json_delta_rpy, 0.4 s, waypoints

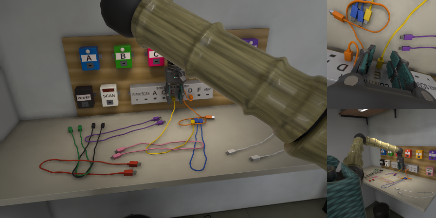R 403 -940 99, 2 -14 -99, 98 18 0, 42. Base. Camera 386 39 527, 6 -89 -44, -100 -6 -3

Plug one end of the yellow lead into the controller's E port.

{"arm": {"position": {"x": -1.3, "y": 6.9, "z": 20.7}}}
